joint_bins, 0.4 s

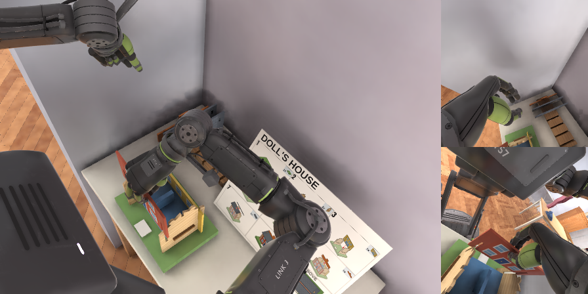R joints 74 20 -66 106 112 -85 -66, 314 34 1019, 5 19 -98, -84 53 6, 2, tips 15 38 124, 24 54 125, 6 55 125, -10 42 56, -22 42 51. L joints 131 34 -105 99 89 -93 130, 523 159 1200, 28 -31 -91, -48 -86 15, 17, tips 15 -30 124, 24 -63 126, 6 -63 125, -10 -41 66, -21 -39 60. Torso joints 423. Base. Camera 7 -214 1744, 56 16 -81, 36 -93 7

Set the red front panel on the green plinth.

126 128 127 128 126 129 126 1 128 128 128 128 128 128 128 128 128 128 128 128 128 128 128 128 128 128 128 128 128 128 47 128 128 128 128 128 128 128 128 128 128 128 128 128 128 128 128 128 128 128
